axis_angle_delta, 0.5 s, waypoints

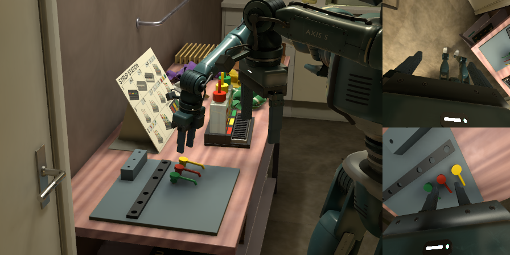R 370 -439 109, 8 -10 -99, -78 -62 0, 40. L 436 202 438, 0 0 -100, 0 -100 0, 110. Base. Camera 909 1178 884, -30 -87 -39, -95 33 0

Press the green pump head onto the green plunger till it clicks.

right position: 4.3 5.0 -3.8; rotation: -0.07 -0.07 0.99 19.4
left position: 0.0 0.0 0.0
base: 0.0 0.0 0.0
